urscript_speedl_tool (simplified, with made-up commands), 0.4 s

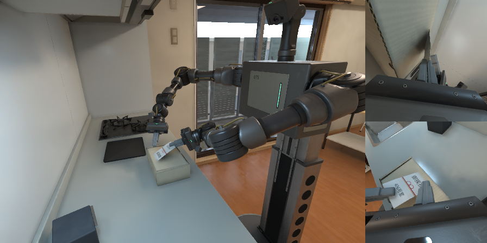R -158 430 834, -10 64 -76, -99 0 13, 0. L -67 431 818, -92 38 8, -39 -91 -14, 0. Base. Camera 557, -1 35 94, 100 3 0

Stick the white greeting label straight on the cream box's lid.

right: speedl(in_tool([0.006, -0.035, 0.088, 0.00, 0.00, 0.00]), a=5)
right: rq_move(254)
left: speedl(in_tool([0.001, -0.055, 0.004, 0.00, 0.00, 0.00]), a=5)
left: rq_move(254)
set_base([0.000, 0.000, 0.000])
